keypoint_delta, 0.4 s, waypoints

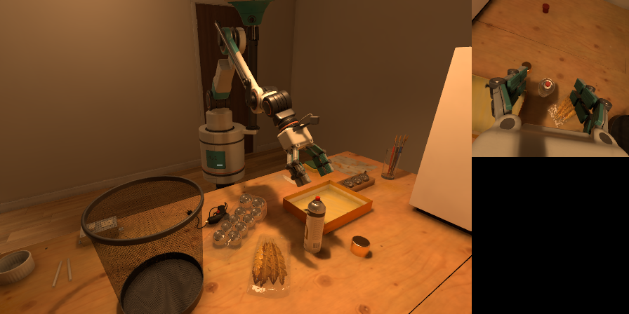R 225 318 611, 38 76 -53, -81 0 -58, 97. Camera 578, -1 38 93, 100 3 0

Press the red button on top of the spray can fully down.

R513518482453500467546500534
